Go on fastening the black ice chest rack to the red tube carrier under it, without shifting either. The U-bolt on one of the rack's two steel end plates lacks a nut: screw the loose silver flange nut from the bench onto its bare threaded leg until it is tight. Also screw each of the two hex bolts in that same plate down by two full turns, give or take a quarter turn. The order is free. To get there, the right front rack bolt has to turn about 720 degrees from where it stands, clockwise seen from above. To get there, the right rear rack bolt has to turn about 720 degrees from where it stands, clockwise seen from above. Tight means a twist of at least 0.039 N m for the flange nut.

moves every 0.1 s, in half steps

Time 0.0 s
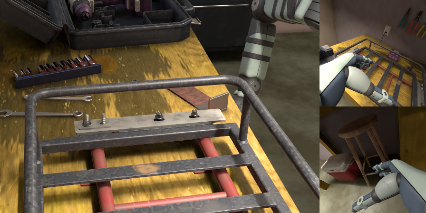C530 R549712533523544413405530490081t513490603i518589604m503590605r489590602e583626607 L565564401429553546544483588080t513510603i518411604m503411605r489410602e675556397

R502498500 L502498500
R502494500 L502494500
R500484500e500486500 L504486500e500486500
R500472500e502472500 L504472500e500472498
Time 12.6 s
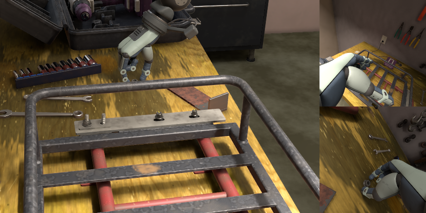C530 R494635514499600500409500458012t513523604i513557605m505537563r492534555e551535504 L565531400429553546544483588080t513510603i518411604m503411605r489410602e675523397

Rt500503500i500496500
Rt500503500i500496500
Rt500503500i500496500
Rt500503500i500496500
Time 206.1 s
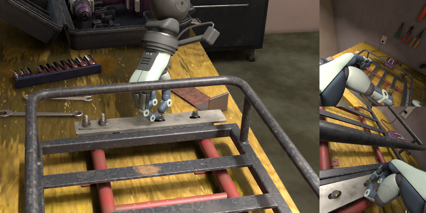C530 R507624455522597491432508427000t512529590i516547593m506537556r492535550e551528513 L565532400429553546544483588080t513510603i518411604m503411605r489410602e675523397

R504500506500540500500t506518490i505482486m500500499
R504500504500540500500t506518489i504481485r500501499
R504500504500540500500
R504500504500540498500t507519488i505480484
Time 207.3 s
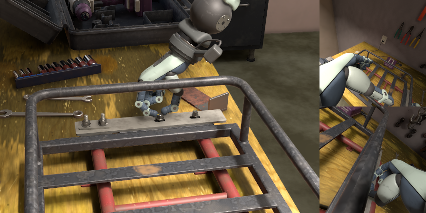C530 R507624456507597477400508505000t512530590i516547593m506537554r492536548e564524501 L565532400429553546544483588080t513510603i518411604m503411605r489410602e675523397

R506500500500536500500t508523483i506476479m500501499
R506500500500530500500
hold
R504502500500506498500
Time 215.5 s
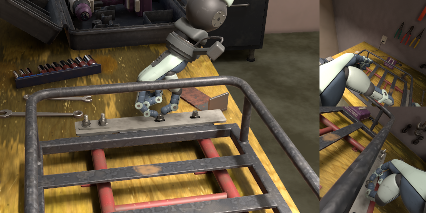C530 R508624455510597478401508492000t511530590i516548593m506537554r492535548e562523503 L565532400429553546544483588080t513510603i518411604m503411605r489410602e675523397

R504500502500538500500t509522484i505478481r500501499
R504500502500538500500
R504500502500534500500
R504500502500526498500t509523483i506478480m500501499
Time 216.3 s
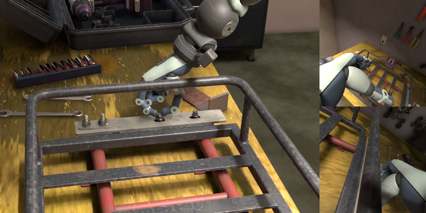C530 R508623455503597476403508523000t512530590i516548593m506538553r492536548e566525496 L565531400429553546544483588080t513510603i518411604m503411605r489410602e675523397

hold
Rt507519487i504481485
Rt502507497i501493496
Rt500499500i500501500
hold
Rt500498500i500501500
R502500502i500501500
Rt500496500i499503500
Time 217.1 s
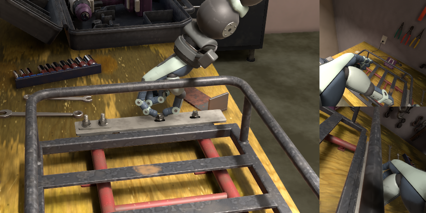C530 R508624455503597476403508523002t512529590i516549592m506538553r492536548e566525496 L565532400429553546544483588080t513510603i518411604m503411605r489410602e675523397

Rt501494500i499508499m500499503r500499502
Rt502495500m500499505r500498505
Ri500504499r500498506
Ri499500500m499500505
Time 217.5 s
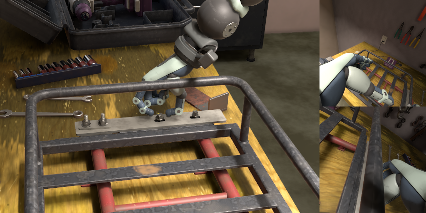C530 R508624455503597476403508523011t513523590i515557591m506537558r492534553e566525496 L565532400429553546544483588080t513510603i518411604m503411605r489410602e675523397

Rt501500500i500499500m499500504r500499503
Rm500500504r500500502
hold
R500498504500498500500
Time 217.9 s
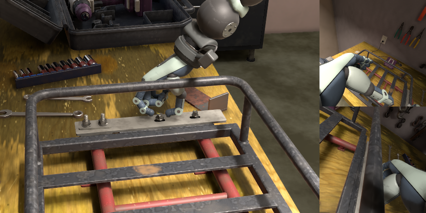C530 R508624455503597476403508523010t514523590i515556592m506537562r492534555e566525496 L565532400429553546544483588080t513510603i518411604m503411605r489410602e675523397

R500498504500484500500
R500500504498468500500
R500500502498452500500
R498498502500440500500
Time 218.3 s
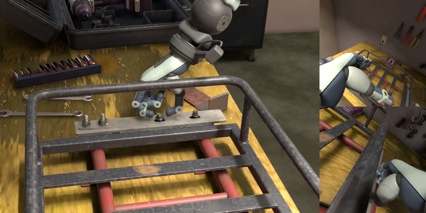C530 R508624455510597478401509494010t514524590i515556592m506537562r492534555e564524500 L565531400429553546544483588080t513510603i518411604m503411605r489410602e675523397

R498498504500432500500
R498498502498426500500
R498498502498424500500
R498498502500424502500
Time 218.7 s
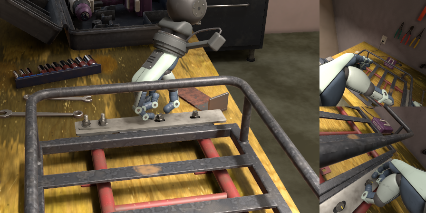C530 R508624455519597485415509449010t514524590i515556592m506537562r492534555e556525510 L565531400429553546544483588080t513510603i518411604m503411605r489410602e675523397

R500498502500424502500
R502498500500424500500
R502500500500432500500
R500500502500442500500
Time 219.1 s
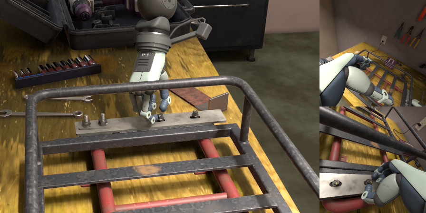C530 R508624456524597499460509409010t514524590i515556592m506537562r492534555e548531514 L565532400429553546544483588080t513510603i518411604m503411605r489410602e675523397

R502498502500456500500
R502498500500472500500
R502498500498486500500
hold
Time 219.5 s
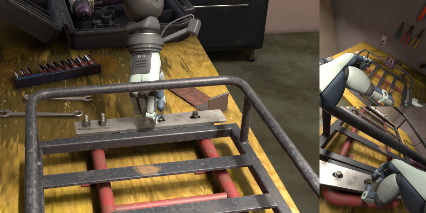C530 R507624455524597503477508403010t514524590i515556592m506537562r492534555e545536515 L565532400429553546544483588080t513510603i518411604m503411605r489410602e675523397

R504498502500500500500
hold
Rt500501500i500498500
R500500502500506500500t500504500i500495500
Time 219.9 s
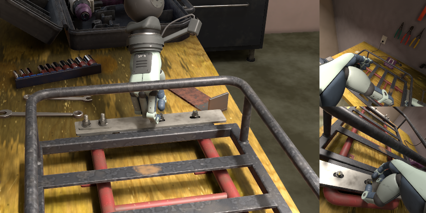C530 R508624456524597503477508403009t514524590i515555592m506537562r492534555e545536515 L565531400429553546544483588080t513510603i518411604m503411605r489410602e675523397

R500500502500510500500
R502498502500508500500i501495500
Rt501502500i501495500
Rt500502500i500495500
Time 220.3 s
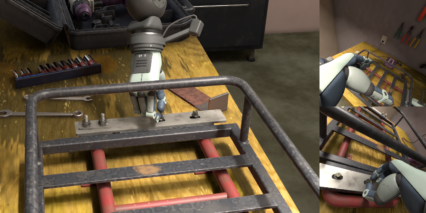C530 R508624455524597502472508404003t514528590i515550592m506537562r492534555e545535515 L565531400429553546544483588080t513510603i518411604m503411605r489410602e675523397

Rt500502500i500500499
Rt500503500i500501499
Rt500504500
Rt500504500
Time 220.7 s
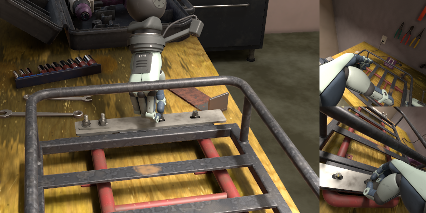C530 R508624456524597502472509404001t515530591i515550591m506537562r492534555e545535515 L565532400429553546544483588080t513510603i518411604m503411605r489410602e675523397

Rt501503498i501496498
Rm500500499r500500499
Ri501495498m500500498
Rt500504498i500495498r500500498
Ri500494498m500500498
Rt501506497r500500498
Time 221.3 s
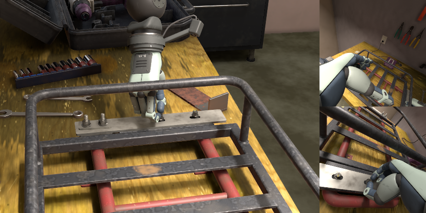C530 R508624455524597502472509404000t514530590i515550592m506537560r492534553e545535515 L565532400429553546544483588080t513510603i518411604m503411605r489410602e675523397

Ri501493497m500500498
Rt501508496
Ri502492496
Rt501509495m500500498r500501498
Ri502491495m500500497
Rt501510495i501490495r500500498
Rt501511494i501489494r500500498
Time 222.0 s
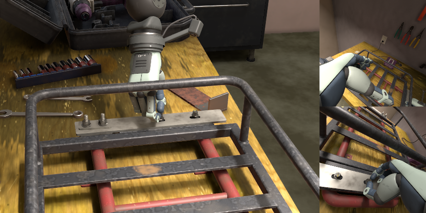C530 R508624455524597502472509404000t514531591i515549592m506537556r492535550e545535515 L565532400429553546544483588080t513510603i518411604m503411605r489410602e675523397

hold
Rt502512493i503488493
hold
Rm500500499r500501499
Rm500500498
R502500502500502500500
R502500502500516500500m500501498r499500499
R502500502500532500500t502513492i503487492
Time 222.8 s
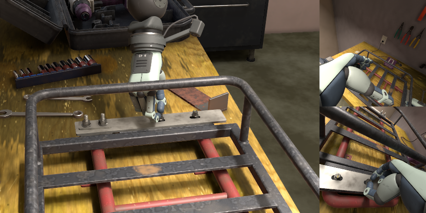C530 R508624455524597501468509406000t514531591i515549592m506537554r492536548e546534515 L565531400429553546544483588080t513510603i518411604m503411605r489410602e675523397

R502498502500538500500t503516490i504485490
R502498502500538500500i503484490
R504498502500536500500t503513493i503488493
R504498502500534502500t503512493
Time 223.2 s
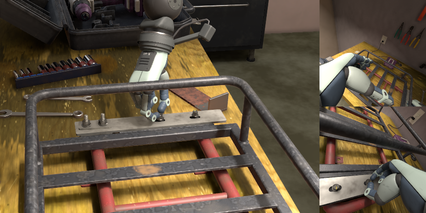C530 R508624455523597494442509419000t512531590i515549592m506538553r491536547e550529514 L565532400429553546544483588080t513510603i518411604m503411605r489410602e675523397

R502500502500534500500t504515491i503486491
R504500502500536500500t505517489i504484489
R504500502500538500500t506519487i504482487
R504500502500538500500
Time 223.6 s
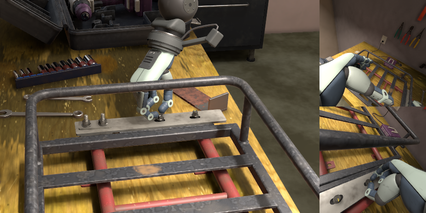C530 R508624456520597488422508437000t512531590i515549592m506538553r491536547e554526512 L565531400429553546544483588080t513510603i518411604m503411605r489410602e675523397

R504500502500538500500t507520486i505481486
R504500502500538500500m500500501
R504500500500540500500t507521485i504480485
R504500500500540500500t507522484i505480485
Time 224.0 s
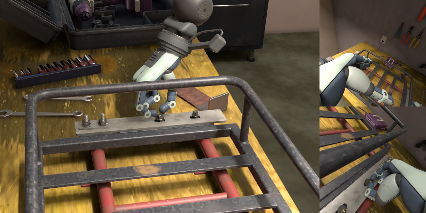C530 R508624456516597482408508463000t512531591i515549592m506538553r491536547e558523508 L565531400429553546544483588080t513510603i518411604m503411605r489410602e675523397

R504500498500538500500
R504500498500538500500t508522483i505480484
R504500496500538500500
R506500496500538500500t506519486i504482486m500500499
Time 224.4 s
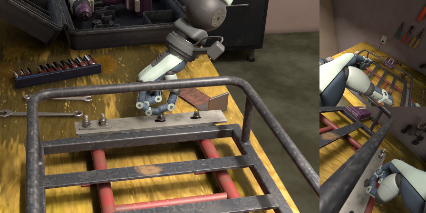C530 R508624456510597478401508491000t512537588i516544589m506538554r491536547e562523503 L565531400429553546544483588080t513510603i518411604m503411605r489410602e675523397

R504500500500538500500i504481486
R502500502500530500500t507520485i505481485
Rt507521483i505480483
Ri505480483
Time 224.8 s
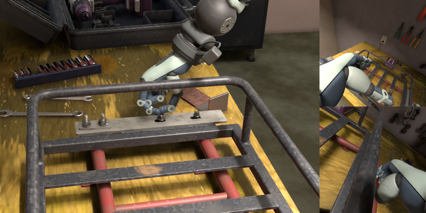C530 R508623455505597476401508512000t512537589i516543590m506538553r491536547e565524499 L565531400429553546544483588080t513510603i518411604m503411605r489410602e675523397

R500500504500500500500
Rt507522483
Rt507522482i505479482
hold
Rt507523481i505479481
Rr500501500
Rt506519485i504483485m500499501r500500501
Rt503505495i501495495m500499504r501499504
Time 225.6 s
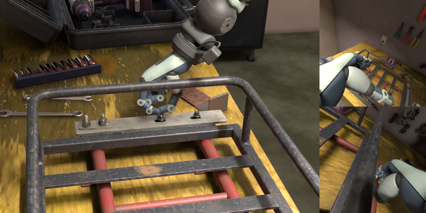C530 R508623455504597476401507512000t512537590i516543591m506537553r491536548e565524499 L565531400429553546544483588080t513510603i518411604m503411605r489410602e675523397

Rt502491500i499509499m500498507
Rt502486502i498512501r501498506
Rm499500502r500499505
Rt501490503i499506501m499500502
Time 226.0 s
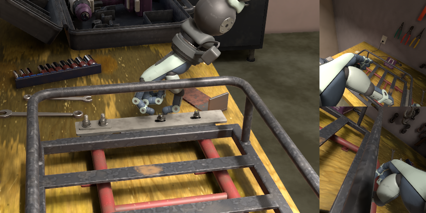C530 R508623456505597476401508512007t514526590i515554592m505536559r492534554e565524499 L565531400429553546544483588080t513510603i518411604m503411605r489410602e675523397

Rt501493501m500501503
Rt500498500
Rt500501499
hold
Rt500501500
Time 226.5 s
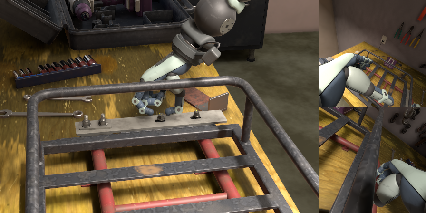C530 R508623456505597476401508512010t515523590i514556591m506537562r492534555e565524499 L565532400429553546544483588080t513510603i518411604m503411605r489410602e675523397

hold
R500498502500490500500
R500498502500476500500
R500498502498462500500
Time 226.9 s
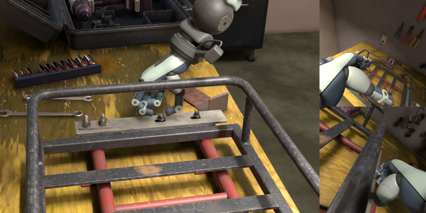C530 R508623455508597477400508500010t515523591i514556591m506537562r492534555e564524500 L565532400429553546544483588080t513510603i518411604m503411605r489410602e675523397

R500500504498448500500
R498500502500438500500
R498500502500434500500
R500500502500432500500
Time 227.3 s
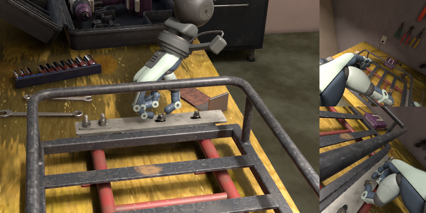C530 R508624455516597482409508460010t515523591i514556591m506537562r492534555e558524508 L565531400429553546544483588080t513510603i518411604m503411605r489410602e675523397

R500500502500432500500
R500500500500432500500
R500500500500432500500
R502500502500438500500
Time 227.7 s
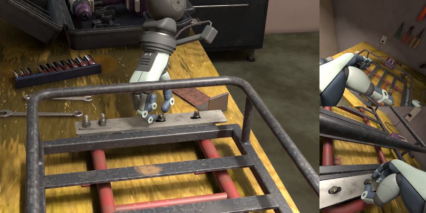C530 R508624455523597495445509417010t515523591i514556591m506537562r492534555e550529514 L565531400429553546544483588080t513510603i518411604m503411605r489410602e675523397

R502500500498444500500
R502500500500456500500
R502500502500470500500
R502498502500484500500
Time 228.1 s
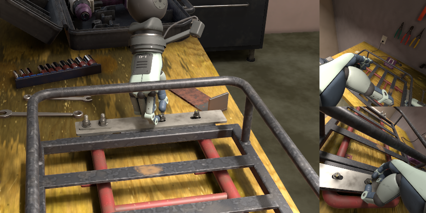C530 R508624455524597502472509404010t515523591i514556591m506537562r492534555e545535515 L565532400429553546544483588080t513510603i518411604m503411605r489410602e675523397

hold
hold
hold
R504500498
hold
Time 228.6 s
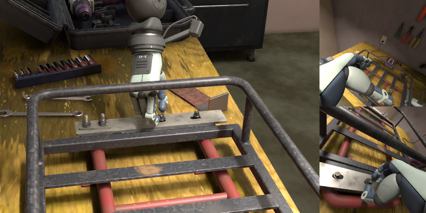C530 R508624455524597502473509404010t515523591i514556591m506537562r492534555e545535515 L565531400429553546544483588080t513510603i518411604m503411605r489410602e675523397

hold
R502498500
hold
hold
